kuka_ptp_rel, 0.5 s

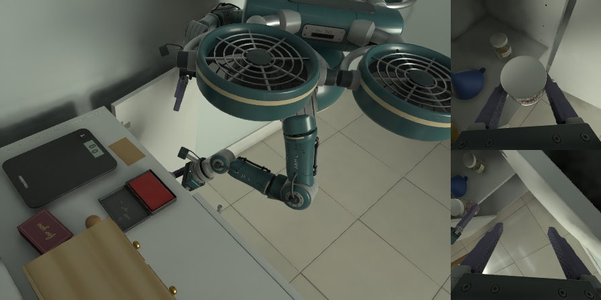R joints 60 39 -66 122 -116 89 70, 321 -75 749, 20 23 -95, 10 -97 -21, 80. L joints -21 20 -20 117 -12 -49 -147, 325 173 605, 72 -3 -70, -3 -100 0, 57. Torso joints 390. Camera 208 901 1556, -5 -69 -72, -99 -5 11

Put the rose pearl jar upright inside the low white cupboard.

L: PTP_REL {A1 16.33, A2 -6.48, A3 3.33, A4 -33.58, A5 -3.89, A6 14.38, A7 6.82}
L: GRIP(46.9)
